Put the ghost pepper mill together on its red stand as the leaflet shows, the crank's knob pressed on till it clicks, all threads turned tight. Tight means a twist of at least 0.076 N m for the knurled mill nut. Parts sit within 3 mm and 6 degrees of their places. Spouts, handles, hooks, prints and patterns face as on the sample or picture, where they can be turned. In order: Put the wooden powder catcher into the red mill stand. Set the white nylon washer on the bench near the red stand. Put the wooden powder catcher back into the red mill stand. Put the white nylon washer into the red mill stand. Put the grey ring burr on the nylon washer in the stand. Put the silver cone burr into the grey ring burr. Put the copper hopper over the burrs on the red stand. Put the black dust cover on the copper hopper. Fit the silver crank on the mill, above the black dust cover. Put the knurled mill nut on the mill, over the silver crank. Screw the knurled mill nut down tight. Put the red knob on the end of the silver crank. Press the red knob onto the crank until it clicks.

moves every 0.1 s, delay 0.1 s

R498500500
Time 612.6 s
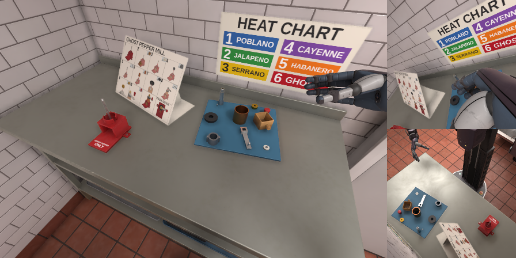C545 R557546320409535524533522592081t513490603i518589604m503590605r489590602l476588586e613559234 E528545

Rm500499500
Ri498500500m500484499r500491501l500498501
Ri496500500m500463488r500464495l502480506
Ri496500500m501452468r502446473l505455497
Ri497500500m502463463r502455456l506448474
Rm502482471l504465460
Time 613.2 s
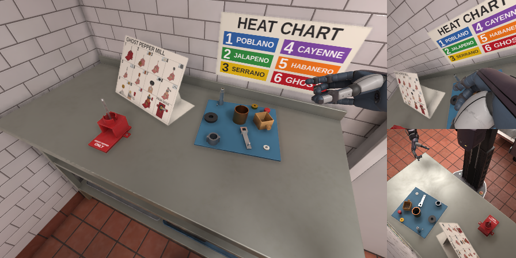C545 R557546320409534524533522592063t513490603i514589604m504541579r491537579l480545584e613559234 E528545

R499499500m501495487
Rm500498494l500499486
Rm500500496r500500498l501500498
Rr500500498l500500498 B500500504
Rl501500498 B502502514
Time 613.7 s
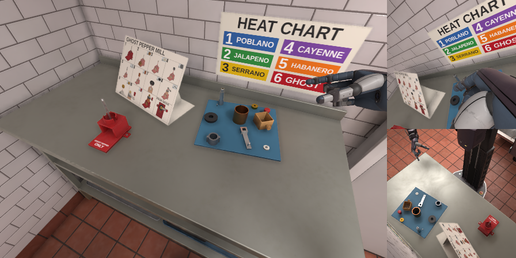C545 R557546320409534524533522592060t513489603i513589604m505536563r491533559l482532553e613559234 E528545

Rr500500498 B503503527
Rr500500498l500500499 B505505540
B506506551
B507507560
B507508568
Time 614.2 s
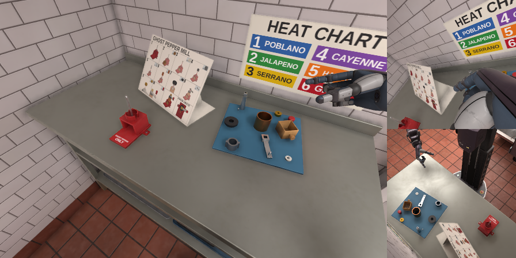C545 R557546321409534524533522592061t513489603i513589604m505537562r491533556l482532550e613559231 E528545

B508508572
B508509573
B508509572
B508508569
B508507564
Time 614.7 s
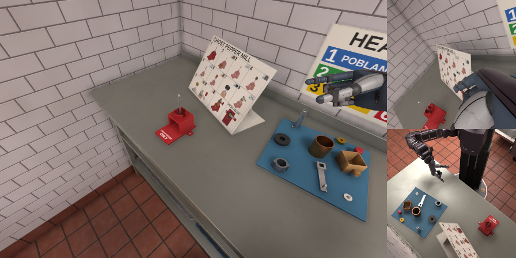C545 R557546321409534524533522592061t513489603i513589604m505537562r491533556l482532550e613559230 E528545

B506506556
B505505546
R498499498 B504504534
B503503520
hold
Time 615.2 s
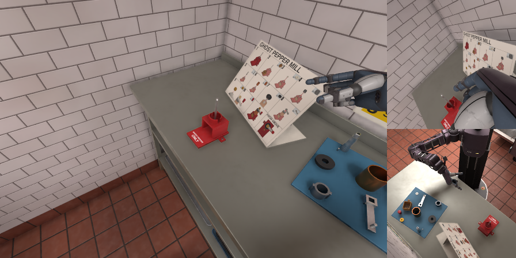C545 R557546320409535524533522592061t513489603i513589604m505537562r491533556l482532550e613559232 E528545

hold
hold
hold
hold
hold
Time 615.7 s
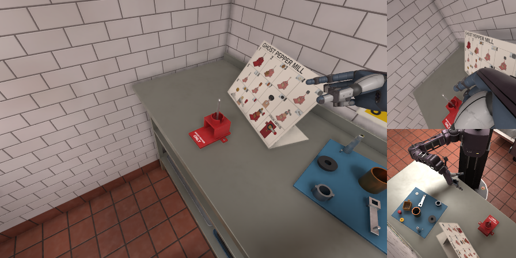C545 R557546320409534524533522592061t513489603i513589604m505537562r491533556l482532550e613559234 E528545

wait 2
E498500
E483498
E456495
E423491
E393488
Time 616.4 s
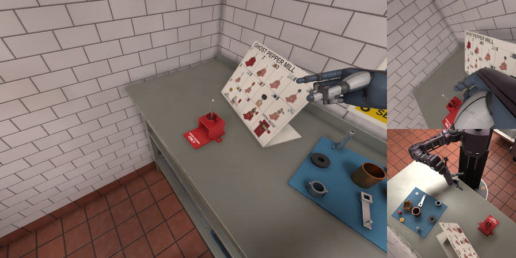C545 R547546326407534515523522595061t513489603i513589604m505537562r491533556l482532550e612559246 E522544

E369485
E354483
E349483
E356484
E374486
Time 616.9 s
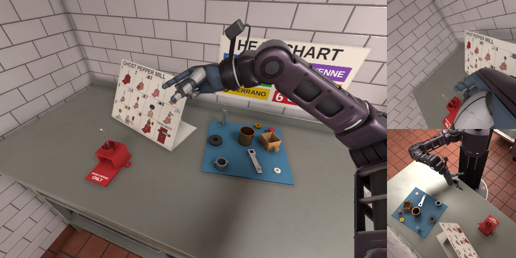C540 R480548334417534456461522589061t513489603i513589604m505537562r491533556l482532550e580561309 E485540

E402488
E436492
hold
hold
hold
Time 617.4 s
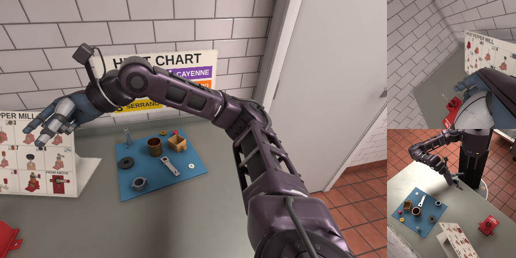C537 R432549310449534421423522559061t513489603i513589604m505537562r491533556l482532550e531562337 E456537

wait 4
R500500499
R500501500501500500500
R500503503503499500500
R501506506506498500500
R501508509508497501500
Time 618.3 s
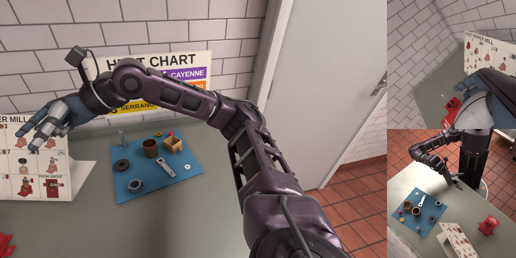C537 R430550309451536421421521558061t513489603i513589604m505537562r491533556l482532550e530562337 E455537

R502510512510496501500
R503513515513495501500e506499500
R504515517515494501500e507498500
R506517520516493501500e508503499
R507519523517492501500e506503499
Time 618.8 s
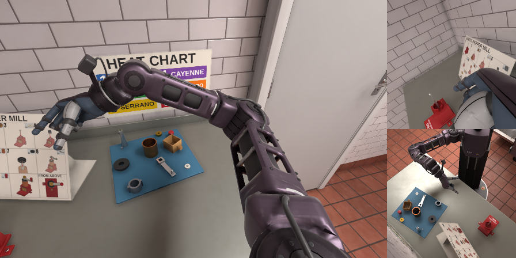C537 R432555317456550426417508555061t513489603i513589604m505537562r491533556l482532550e532561337 E455537

R509522525519491502500e507503499
R511524526520490502500e508503499
R513525528521488502500e508502499
R515526530523487503500e508502499
R517526531524486503500e510504498
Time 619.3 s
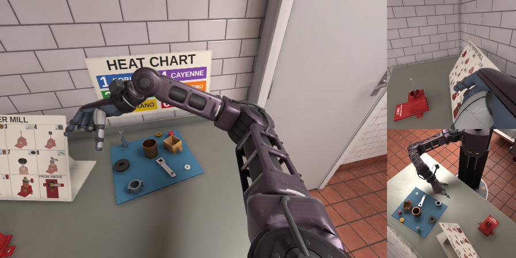C537 R438569331466572440409490539061t513489603i513589604m505537562r491533556l482532550e535564337 E455537

R520527531524486503500e511503498
R521527531524485503500e510503498
R523528532524484503500e509503498
R524527532524484504500e509503498
R525526531524484505500e510501498
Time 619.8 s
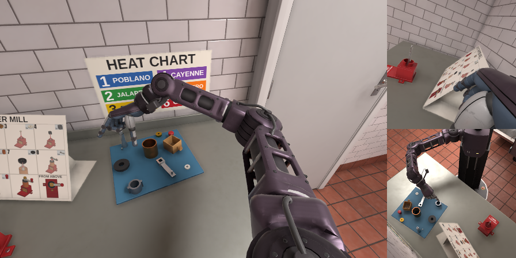C537 R449584350474591467404474506061t513489603i513589604m505537562r491533556l482532550e540566336 E455537

R527525530524483505500e509502498
R527523529524483504500e509502497
R527522528524484504500e508502498
R527520526523485505500e509502498
R527518524522485505500e508502498
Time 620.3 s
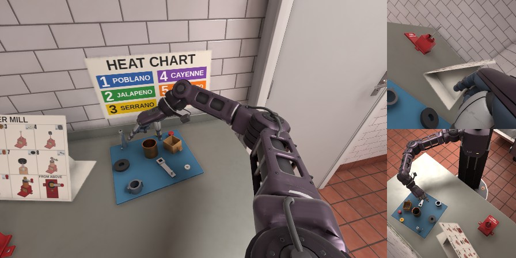C537 R462597367471596499410472466061t513489603i513589604m505537562r491533556l482532550e544567334 E455537

R527516523522486504500e508501498
R524514520520487504500e507500498
R523513518519488504500e506500499
R522510517517489503500
R520509514516490503500
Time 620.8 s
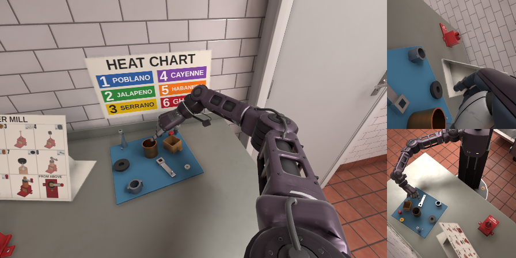C537 R476606380460588525424483437061t513489603i513589604m505537562r491533556l482532550e549567333 E455537

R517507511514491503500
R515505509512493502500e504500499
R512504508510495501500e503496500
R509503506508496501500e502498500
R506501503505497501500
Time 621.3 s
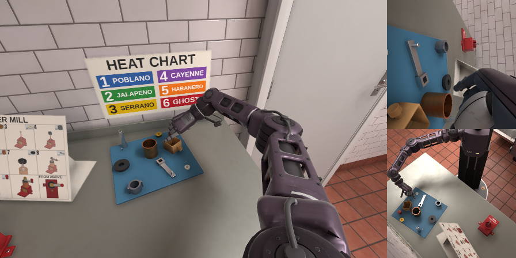C537 R485610387452578539435498424061t513489603i513589604m505537562r491533556l482532550e551568332 E455537

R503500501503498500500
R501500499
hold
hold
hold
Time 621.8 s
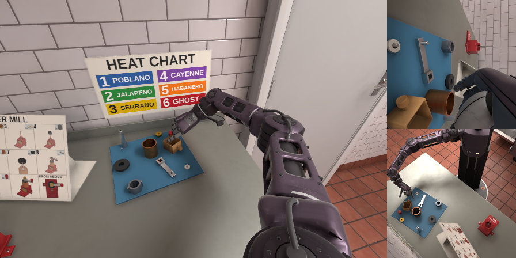C537 R486610388450577541437500422061t513489603i513589604m505537562r491533556l482532550e551568332 E455537

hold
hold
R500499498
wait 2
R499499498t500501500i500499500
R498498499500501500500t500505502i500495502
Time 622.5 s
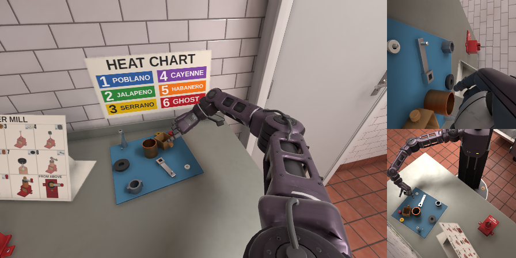C537 R486610388450577541437500422061t513489603i513589604m505537562r491533556l482532550e552568332 E455537

R496498499499503499500t500523504i500478504m500500498r500500498l500501498
R493497500499506497500t500502501i500498501m500500499r500501499l500501500
R490496501498509496500m500500501
R488496502497513495500m500500501
R486496502497515494500
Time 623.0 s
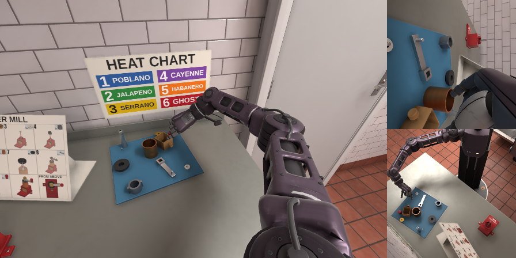C537 R483609388458580543429501429051t513496605i513583606m505537562r491534555l482533550e551566332 E455537

R485497502496517494500l501499500
R485498502495518494500
R486499502494518494500
R487499503494518495500
R488501503494518496500
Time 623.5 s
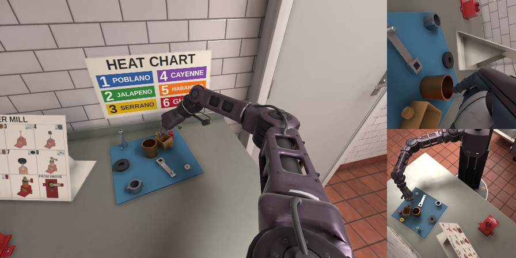C537 R477608390481587545411505454055t513493604i513585605m505537562r492534555l482532550e547564334 E455537

R489502503493518496500
R490502503492518497500
R490503504492518498500
R491504504493518499500e487495503
R492504503493518499500
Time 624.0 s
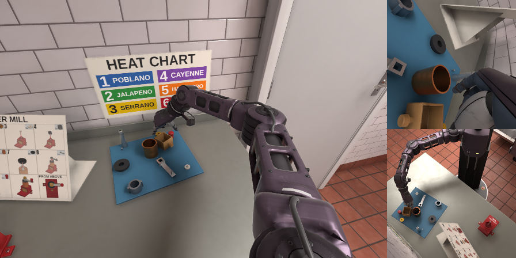C537 R472610393500593536401506484055t513493604i513585605m505537562r492534555l482532550e539563336 E455537

R494504504492518500500
R494505503492518501500
R495505504492518502500
R495505503493517503500
R496506504493517504500
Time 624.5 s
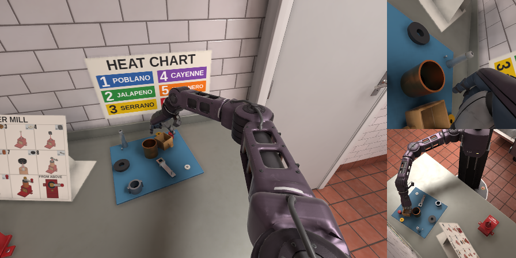C537 R469613395507597522401504513055t513493604i513585605m505537562r492534555l482532550e535563337 E455537

R497508504493516504500
R499510505495514504500
R501511506496512503500
R502513507497508502500
R502514506499505502500
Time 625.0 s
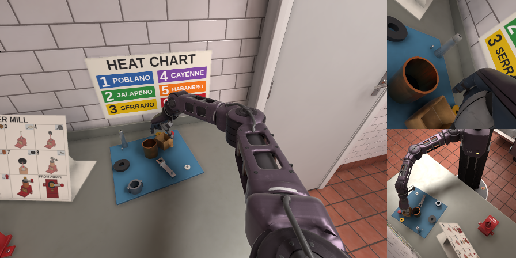C537 R468618397505599509408501539055t513493604i513585605m505537562r492534555l482532550e531565337 E455537

R502512505
R502510503
R501506501
R500503499500500500500
hold
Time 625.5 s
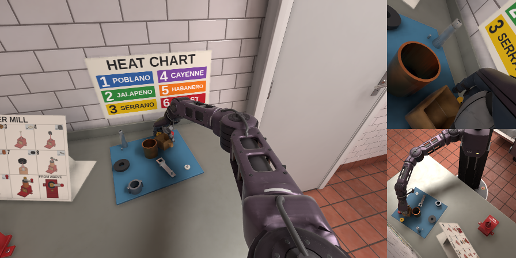C537 R469624400504600508410500543055t513493604i513585605m505537562r492534555l482532550e528569336 E455537

hold
R500499499
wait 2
Rt500505500i500496500
hold
Rt500505500i500496500
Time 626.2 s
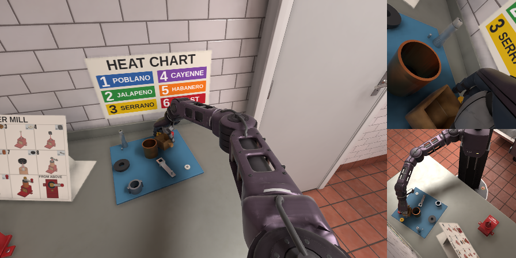C537 R469625400504600508410500543054t513494605i513584605m505537562r492534555l482532550e528569336 E455537

Rt500504500i500496500
Rt500505500i500495500
Rt500505500
Rt500505500i500496500
Rt500504500i500495500
Rt500504500
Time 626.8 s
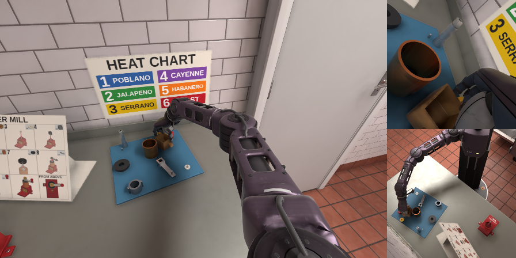C537 R469625400504600508410500543040t513503605i513576605m505537562r492534555l482532550e528569336 E455537

Rt500503500
Rt500509500i500492500m500500498r500500499l500501499
Rt500515500i500486500m500500497r500500497l500500498
R500498498t501516500i501485500
R500496498t501517499i501484499m500500497l501500498
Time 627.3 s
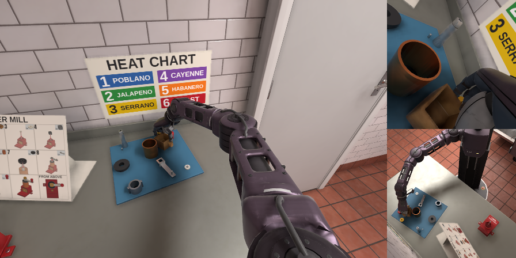C537 R469625400504600508410500543037t512505605i513574605m505537560r492534553l482533549e528569336 E455537

R501493498t501516499m500500497r500500498l501500498
R501489498r500500498
R500482499m500500497r500500498l500500498
R500474499
R500465498m500500498r500500498l500500498e505481502
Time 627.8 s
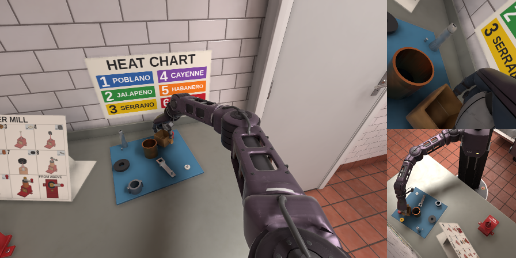C537 R469619400504600508410500543037t512505605i513573605m505537556r492534551l482533546e529567337 E455537

R500458498m500500498r500500498
R500452498
R500450498
R500454498t502516499m500501499r500501499l500501499
R500464498
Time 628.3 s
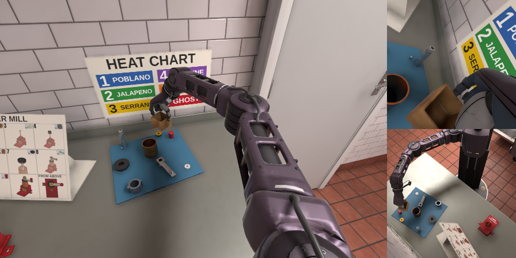C537 R469596400504600508410500543037t512505605i513573605m505537554r492534549l482533544e531556337 E455537

R500475498
R500485499
R500492499
Rr500501499l500501499
hold
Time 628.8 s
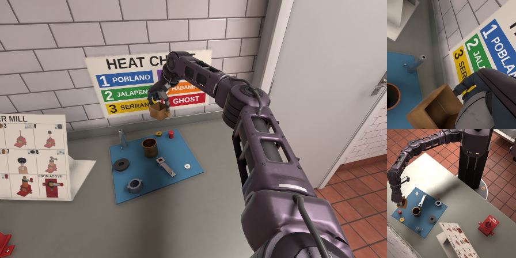C537 R469586400504600508410500543038t513505605i513573605m505538553r492535548l482534544e530551337 E455537

hold
B498502502
B493510509
B486520519
B479530529
B473538536
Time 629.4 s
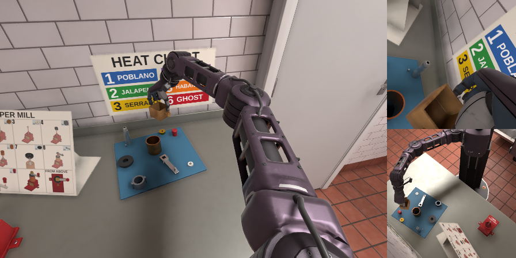C537 R469587400504600507410500543038t513505605i513573605m505538553r492535547l482535543e529551335 E455537

B468545543
B464548547
B463550548
B463549547
B465547545
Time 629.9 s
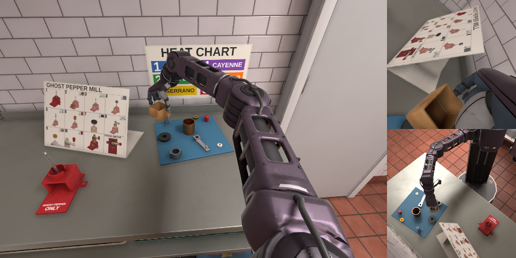C537 R469586400504600508410500543038t513505605i513573605m505538553r492535547l482535543e530551337 E455537

B469542541
Rt500516499i501484499r499501500 B475535535
B481526526
B488517516
B495507506
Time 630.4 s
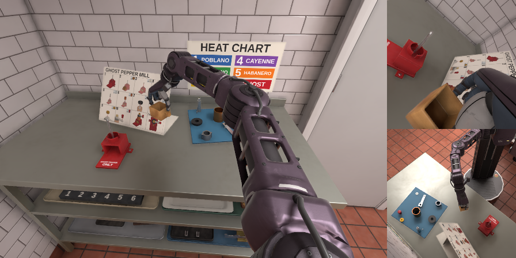C537 R469586401504600508410500543037t513505605i513573605m505538553r491536547l482535543e530551338 E455537

hold
hold
hold
hold
hold
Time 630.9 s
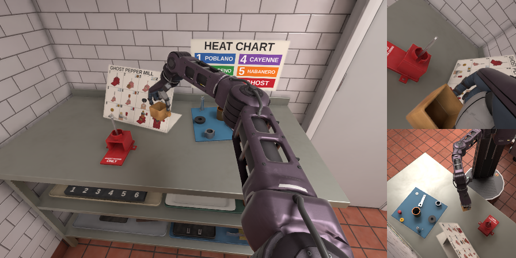C537 R469587400504600508410500543037t512505605i513573605m505538553r491536547l482535543e529551336 E455537

hold
hold
R498498496500501500500
R495496491500503500500
R490493485500506499500
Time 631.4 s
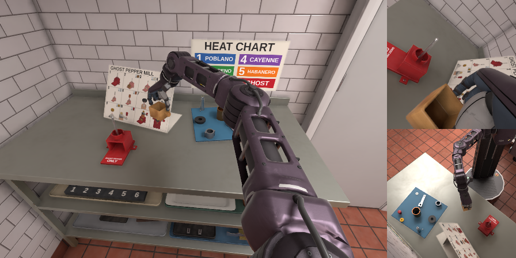C537 R469586400504600508410500543037t512505605i513573605m505538553r491536547l482535543e530551337 E455537

R486493481500509498500
R478495475500512498500
R471497471500515498500
R466503470500518498500
R463508472500520499500
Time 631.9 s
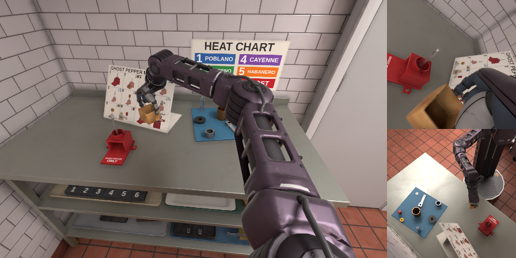C537 R460584390508599507419503559037t512505605i513573605m505538553r491536547l482535543e530548337 E455537

R462515476500520499500e468498499
R462521479499520500500e464499497
R462526482500520501500
R464529486501520501500
R466532489501519501500
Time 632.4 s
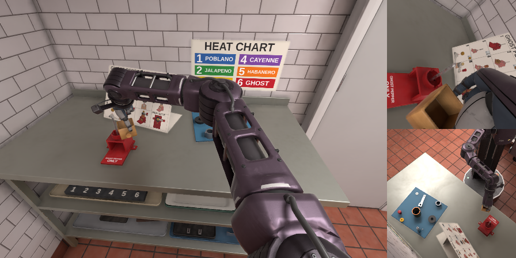C537 R440593378511599503445504583037t512505605i513573605m505538553r491536547l482535543e513548336 E455537

R467534490501519501500
R469534492501518501500
R473533493502517502500
R478529495502514502500
R484522497502510501500
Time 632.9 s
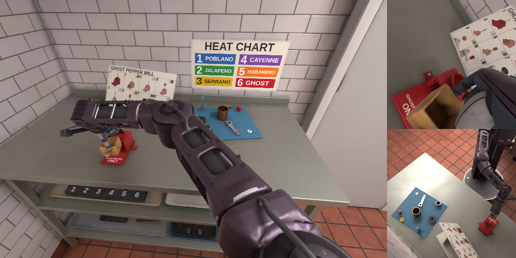C537 R423613374509600501478502597037t512505605i513573605m505538553r491536547l482535543e486560326 E455537

R490513497501506500500
R495508497501503500500
hold
hold
R500499499
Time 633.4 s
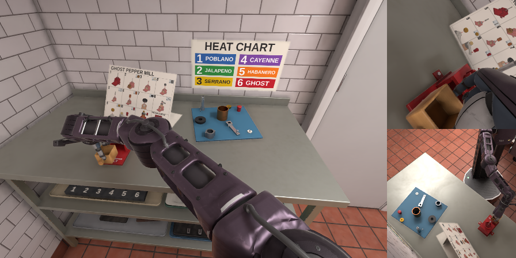C537 R419619373509600501486500599037t512505605i513573605m505538553r491536547l482535543e480563322 E455537

hold
hold
R502501501500501501500
R504504502500502502500
R506508503500503502500t502516499
R506510503500503501500
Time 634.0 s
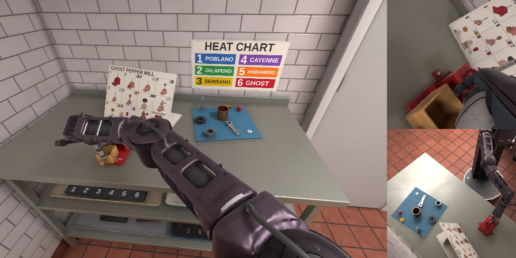C537 R419620374508600501487500599037t512505605i513573605m505538553r491536547l482535543e481564323 E455537

R504509502
R501506500500501500500
R500503498
hold
hold
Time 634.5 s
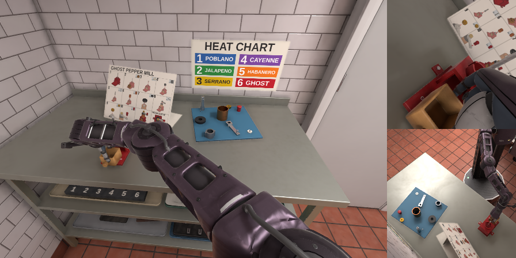C537 R421624375507600501490500600037t513505605i513573605m505538553r491536547l482535543e481566322 E455537

hold
R500499499t500508500i500492500
R500498499t499500500i500500501
R500495499t500498500i500502500
R500491498t500496500i500504500
R500487494500498500500t500493500i500506500m500499502r500500501l500500501
R502486488500494500500i500506500m500500505r500500503l501498502e513486512
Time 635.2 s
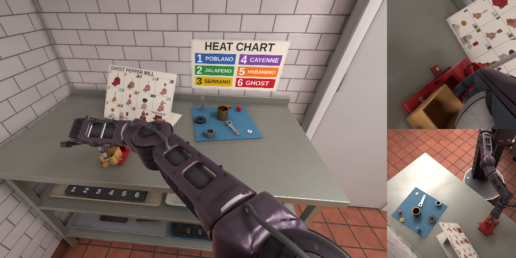C537 R421622375507600501490500599042t513502605i513577606m505538553r491536547l482535543e482564324 E455537

R504489480500489500500i500503500m500500505r500499504l500498504
R505494471500484500500t500499500m500500505r500498506l500499503
R505498466500482499500m500500504l500500502
R505499464500481499500m500499504l500501503
R505500465500481499500r500500502
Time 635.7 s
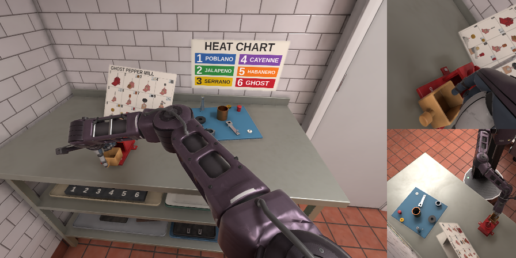C537 R422618364507600502469500595049t513497605i513581606m505537560r491534553l481533547e493559330 E455537

R505503467500482499500
R503510476500487500500
R502517486500493500500
R501518498e501508500
R501516506e498504499
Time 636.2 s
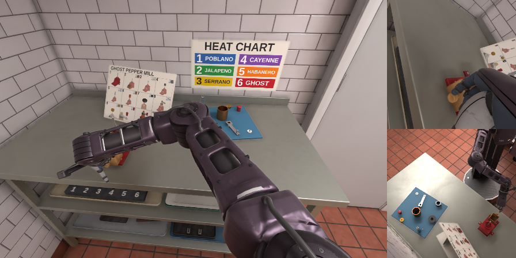C537 R424622351507600505446500584049t513497605i513581606m505536562r491534555l481534549e500560333 E455537

R501509513e501504500
R502503517e502504500
R503500520500500500500e503503501
R502498520e501499500
R502499520
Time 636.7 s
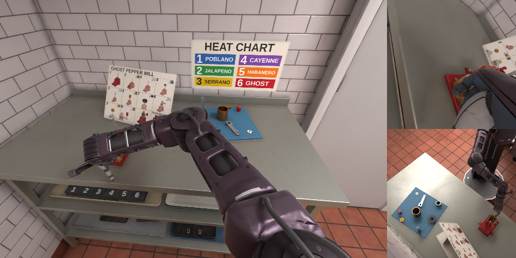C537 R425627358507600504445500584049t513497605i513581606m505536562r491534555l481534549e500563333 E455537

R503498522i498503499
R505500524i496507498
R508500526i493509498
R510500525501503499500i490510497
R512500523i485508497
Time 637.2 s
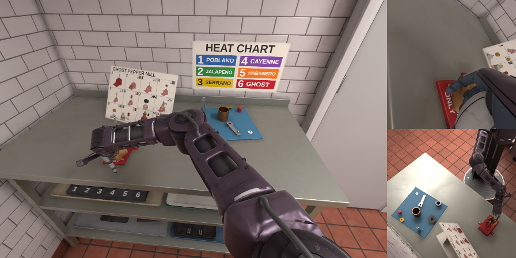C537 R425627368506600504442500581049t513497605i526581606m505536562r491534555l481534549e501565334 E455537

R509499515i489501499
R508499511i489499499
R508499512i487500499
Ri486500498
R509498506i485501498
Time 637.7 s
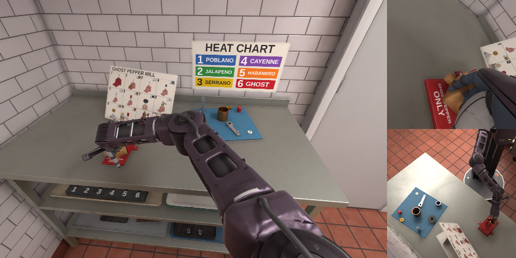C537 R426627372506600504442500581048t513497605i520581606m505536562r491534555l481534549e500565333 E455537

R509496501
R509494498i484501498
R508493498i484499498
R508494500i484497498
Ri485496498
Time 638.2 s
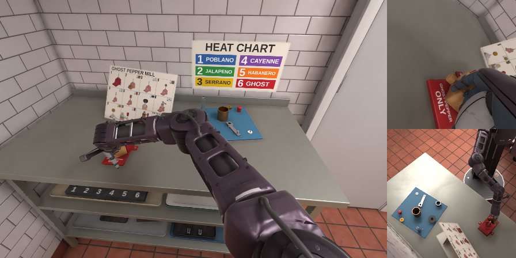C537 R426626369506600504442500581051t513497605i517585605m505536562r491534555l481534549e501564333 E455537

Ri485497498
Ri485498497
hold
Ri486504496
Ri487510496
